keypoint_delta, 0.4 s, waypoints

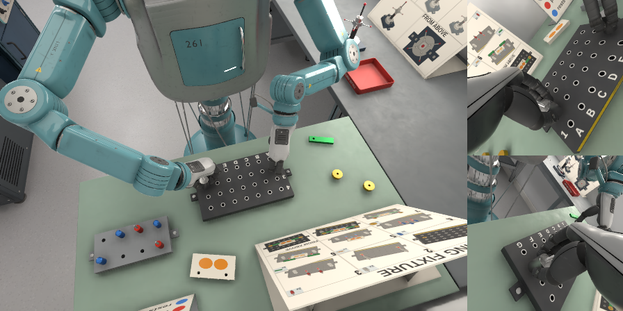R -113 667 305, -1 100 0, 80 1 60, 18, tips 15 30 124, 24 63 125, 6 63 125. L 91 667 360, 1 100 0, 9 0 100, 18, tips 16 -30 124, 23 -63 125, 6 -62 125. Base. Camera 719, -4 86 50, 100 4 0

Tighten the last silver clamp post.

R500499499508501525493500479t503522492i498489497m500490496 L501499500511501478486501519t501478492i498512496m500510496 B500500500
